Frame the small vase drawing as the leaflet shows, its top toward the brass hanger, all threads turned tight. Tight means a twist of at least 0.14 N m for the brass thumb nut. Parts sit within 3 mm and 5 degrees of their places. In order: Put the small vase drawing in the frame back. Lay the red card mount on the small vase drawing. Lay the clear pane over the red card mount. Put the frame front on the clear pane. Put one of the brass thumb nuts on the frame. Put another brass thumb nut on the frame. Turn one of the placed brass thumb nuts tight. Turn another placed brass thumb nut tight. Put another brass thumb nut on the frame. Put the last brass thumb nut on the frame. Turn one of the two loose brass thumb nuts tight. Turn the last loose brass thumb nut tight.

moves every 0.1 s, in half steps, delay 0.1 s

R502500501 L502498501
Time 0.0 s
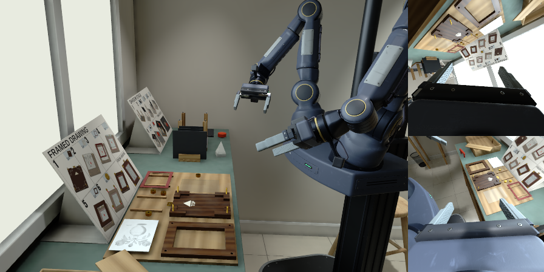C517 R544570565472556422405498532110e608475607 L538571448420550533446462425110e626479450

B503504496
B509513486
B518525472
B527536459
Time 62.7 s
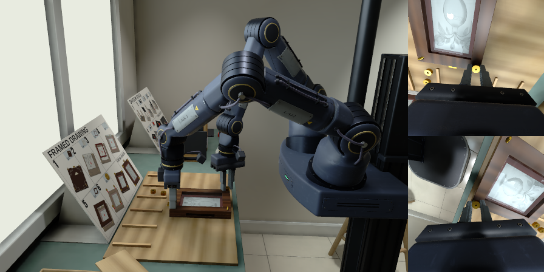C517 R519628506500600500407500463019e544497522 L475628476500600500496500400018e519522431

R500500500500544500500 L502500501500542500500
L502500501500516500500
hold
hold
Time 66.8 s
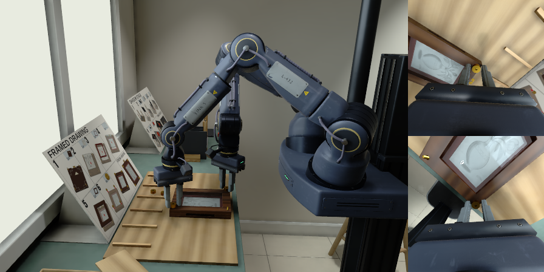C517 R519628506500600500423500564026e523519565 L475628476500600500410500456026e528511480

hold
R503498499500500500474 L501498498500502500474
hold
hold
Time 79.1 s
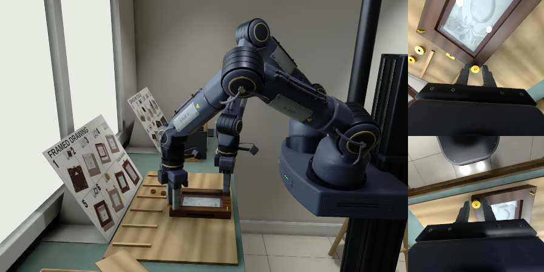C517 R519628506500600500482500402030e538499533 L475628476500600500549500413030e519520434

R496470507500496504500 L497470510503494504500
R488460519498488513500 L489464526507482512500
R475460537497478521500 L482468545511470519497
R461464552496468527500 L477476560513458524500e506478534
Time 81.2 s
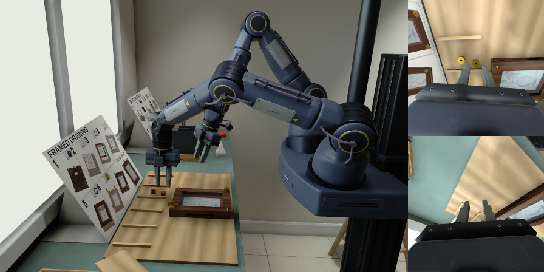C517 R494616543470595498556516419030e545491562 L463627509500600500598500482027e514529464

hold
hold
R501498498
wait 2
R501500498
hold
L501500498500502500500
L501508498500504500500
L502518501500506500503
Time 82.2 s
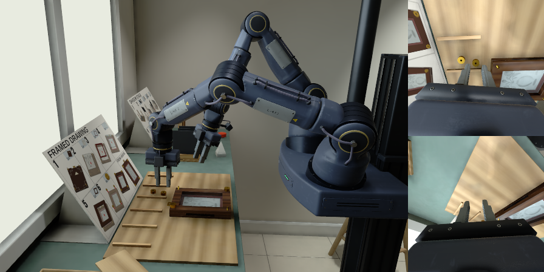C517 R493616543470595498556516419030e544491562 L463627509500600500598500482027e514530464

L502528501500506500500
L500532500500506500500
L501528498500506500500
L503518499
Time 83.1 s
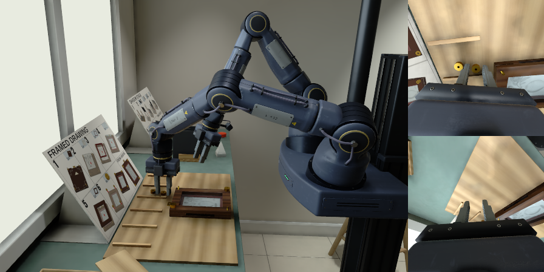C517 R494616543470595498556516419030e545491562 L463635509500600500597500476030e513535465

L503498499
hold
hold
hold
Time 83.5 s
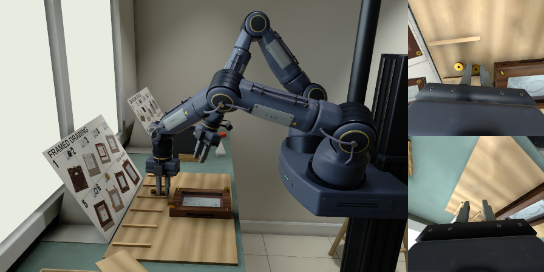C517 R494616543470595498556516419030e545491562 L463635509500600500597500476018e513535465

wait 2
L503486499
L503470499500498500500
L503444499500496500500
L506428496503488504500
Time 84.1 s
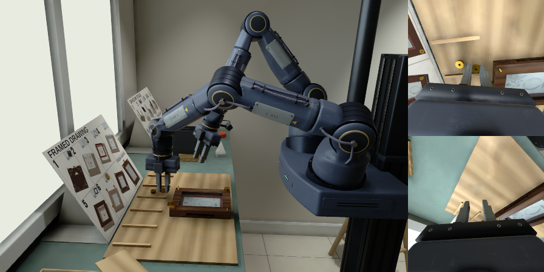C517 R494616543470595498556516419030e545491562 L463632509500600500597500477018e513533464

L519438489507468508500
L530462479513448513500
L536482473516436512500
L537486471518432513500
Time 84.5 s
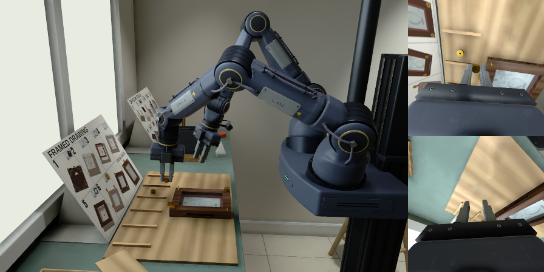C517 R494616543470595498556516419030e545491562 L467621507492599506600508504018e518520460

L537490474518432513500
L540490473517428511500
L541490471518428509500
R501498498 L540490468518426504500
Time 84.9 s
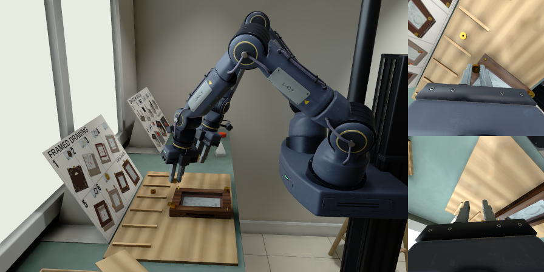C517 R494616543470595498556516419030e545491562 L475619501479597511584512553018e526506458

R491496491502494501500 L544492466520424501500
R476496481504486502500 L546494465521422497500
R452494463505474503500 L549496464521420495500
R431494446507464504500 L548496466520420492500
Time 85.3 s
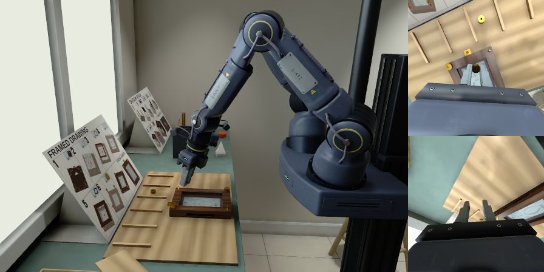C517 R490616540469595497561518423030e543492562 L484618494472595512543501590018e535497463

R416496436511456505500 L550498467519420489500
R408500430511452505500 L551498465519420489500
R412510430513452497500 L551500465517422488500
R416520434514452485500 L551500465514422485500
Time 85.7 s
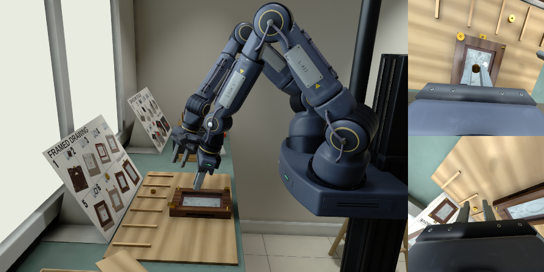C517 R472615527469595494582524447030e535501564 L494618487473596509487487598018e541492468

R428526442512456475500 L548502466511424483500
R442526451512464470500 L547504468508428484500
R453526459512470470500 L550506467506428483500
R465526467511476474500 L549506468504428482500
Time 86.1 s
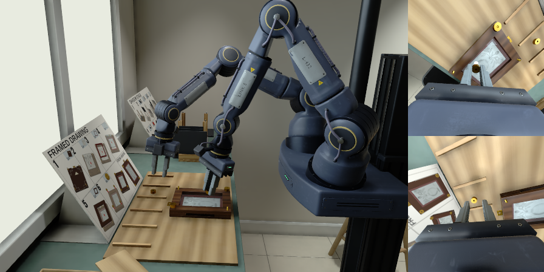C517 R457621515489599497596510475030e521522560 L503618480481598504436485575018e545489470

R478530480506484483500 L551506469503428479500
R492530494504492493500 L548506470503430479500
R499516502 L545508473503436481500
R500504500 L538512477501446485500
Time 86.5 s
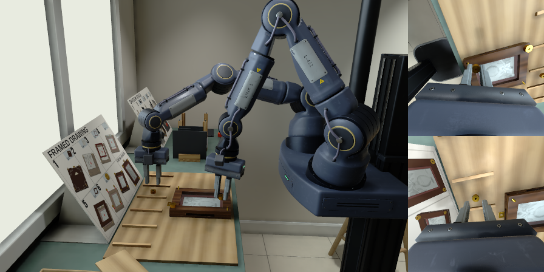C517 R454627512501600500599499486030e515537550 L513620473494600500406494533018e547489472

R500498500 L524520487500468491500
L512524495500486496500
L504516497501496498500
hold
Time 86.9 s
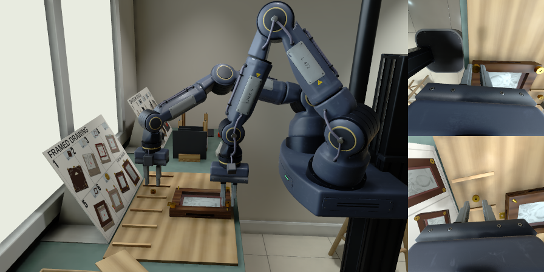C517 R453628512500600500599500486030e515538550 L517624471501600499401501512018e544491474

hold
L502500501
hold
hold
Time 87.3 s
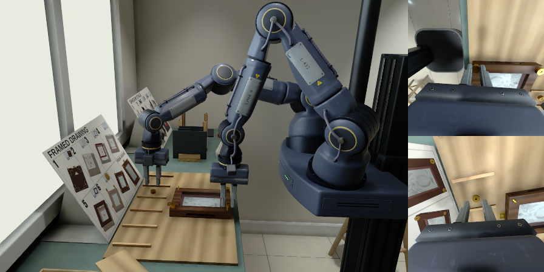C517 R453628512500600500599500485030e515538550 L517625471501600500401501513018e543492473

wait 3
R502498501
hold
hold
R504506502 L502498505502494501500
R503516504 L503498513502490501500
R503526504 L502500514499488502500
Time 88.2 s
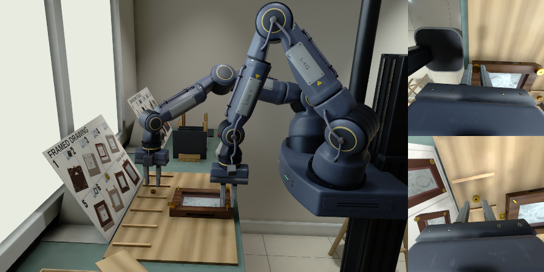C517 R453629512500600500599500485030e515538550 L517625471500600501401500510018e543492473

R504530502 L503500513499490502500
R502526501 L503502508500492500500
R502518501 L503502504
R502510501 L502506501
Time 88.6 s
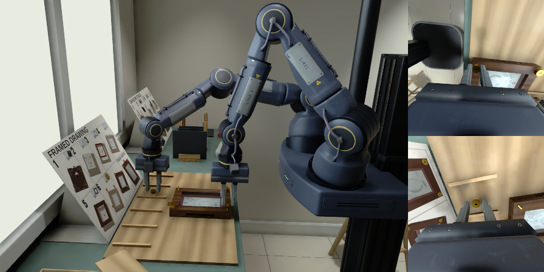C517 R453634513500600500599500485030e514542550 L517625474500600500400500504018e544492476

L502508501
L501510498
L500510500
R503498499
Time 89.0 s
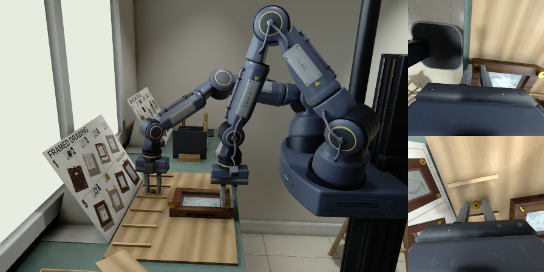C517 R454635513500600500599500485030e514543550 L517627473500600500400500503018e542494476

L502502501
hold
hold
R502498501500500500470
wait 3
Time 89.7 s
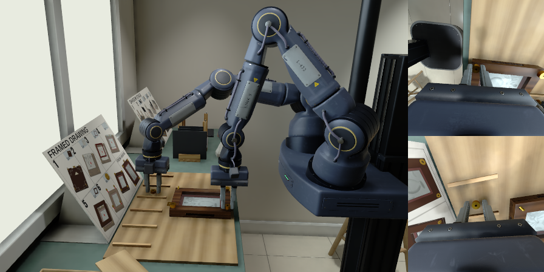C517 R454635513500600500599500485030e514542550 L517628474500600500400500503018e541494476

hold
hold
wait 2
R503486499
R503468499
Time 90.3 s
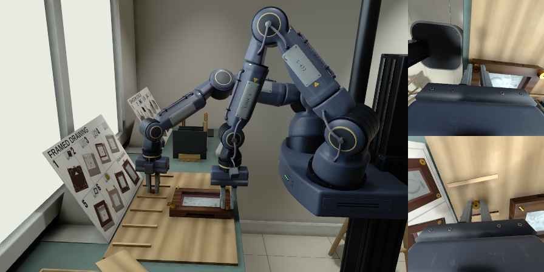C517 R454635513500600500599500485017e514542550 L517628474500600500400500503018e541494476

R503438499499496502500
R507422499498488504500e508454520
R514440498500464509500e514452531
R524470496501440516500
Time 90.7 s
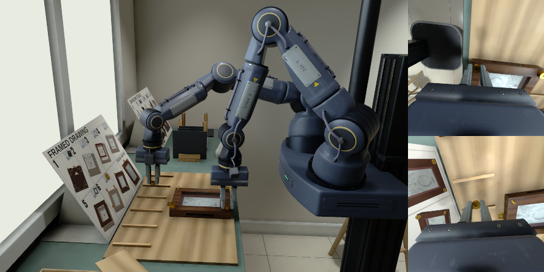C517 R454625512498600500599502489017e516535552 L517628474500600500400500503018e541494476

R531486495500426518500
R534488494501422516500
R534492494505420513500
R537494494508418511500
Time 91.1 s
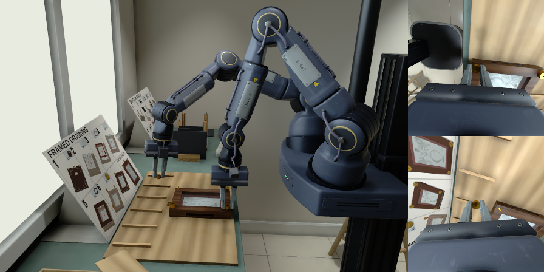C517 R459620512488599497592513537017e519526560 L517628474500600500400500503018e541494476

R538494494510414507500
R541496494512414504500
R538498494512418499500
R540500495512418495500e497516519
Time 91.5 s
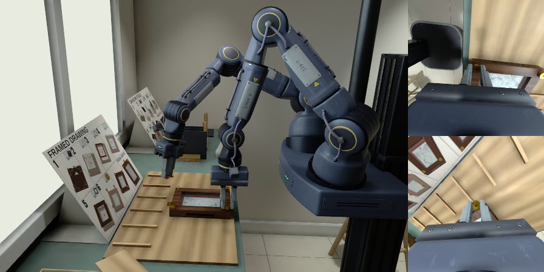C517 R467619510484599495554513583017e521522565 L517628474500600500400500503018e541494476

R540502495512418490500
R541504498511422487500
R538504496511428487500
R532508498509438487500
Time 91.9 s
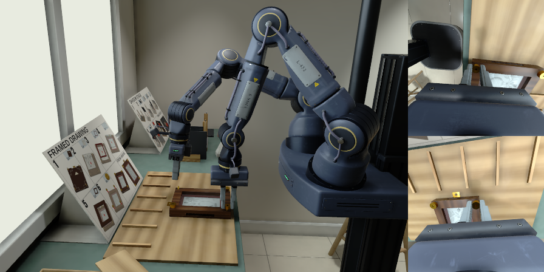C517 R475620509493600496499504600017e521525568 L517628474500600500400500503018e541494476

R521518499506462492500
R509524500502484496500
R504518500
hold
